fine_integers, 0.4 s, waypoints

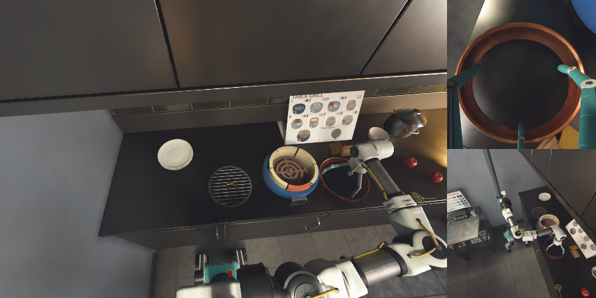R 447 -682 919, 0 0 -100, 100 2 0, 175, tips 0 -101 194, 84 48 196, -84 48 196. Base. Head -6 56. Camera 87 -23 1852, 55 -5 -83, -10 -99 -1
44694,-68233,91899,21992,22433,-21,17490,0,-10137,19435,8441,4802,19610,-8390,4769,19619,0,0,0,-998,9797

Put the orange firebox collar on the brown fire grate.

44908,-66862,101301,22048,22448,-31,17490,0,-13038,17940,12156,7097,17204,-12182,7083,17219,12,51,0,-982,9780
